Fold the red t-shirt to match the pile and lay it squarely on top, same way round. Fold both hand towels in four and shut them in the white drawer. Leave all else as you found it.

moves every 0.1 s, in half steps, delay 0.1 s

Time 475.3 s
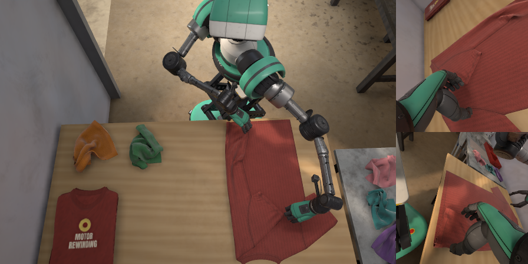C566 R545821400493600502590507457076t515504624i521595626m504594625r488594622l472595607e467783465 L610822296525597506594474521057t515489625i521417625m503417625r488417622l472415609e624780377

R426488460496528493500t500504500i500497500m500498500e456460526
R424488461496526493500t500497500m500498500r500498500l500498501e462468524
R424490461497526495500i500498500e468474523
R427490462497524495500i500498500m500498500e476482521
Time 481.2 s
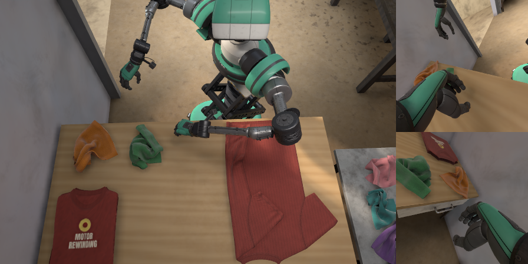C566 R416811445500600500428500431037t515521624i521572625m504573625r488573622l472576609e446761545 L489814382500600500585500448031t515477624i521430625m504430625r488430622l472427609e585729355

B496500573
B495500579
B495501583
B495501586
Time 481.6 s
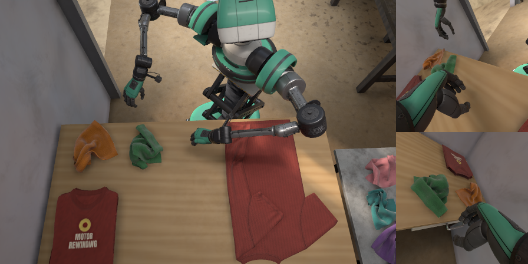C566 R426811419500600500443500418037t515521624i521572625m504573625r488573622l472576609e434761521 L510814372500600500594500466031t515477624i521430625m504430625r488430622l472427609e611729365

B496501588
B495501589
B495501589
B495500588
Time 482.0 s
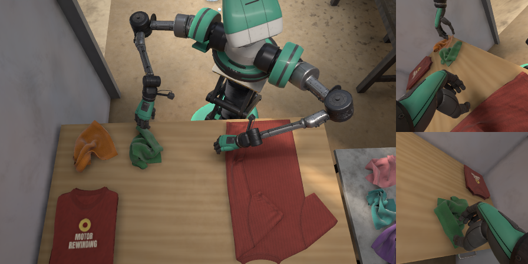C566 R445811391500600500465500406037t515521624i521572625m504573625r488573622l472576609e428761492 L538814365500600500599500490031t515477624i521430625m504430625r488430622l472427609e638729384

B495500586
B495500583
B496501578
B496501572
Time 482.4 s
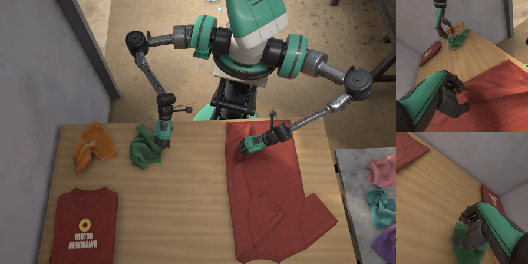C566 R469810369500600500488500401037t515521624i521572625m504573625r488573622l472576609e428761464 L565814366500600499599500514031t515477624i521430625m504430625r488430622l472427609e657729407

L500500500 B496501565
B497500559
B498500551
B498500542
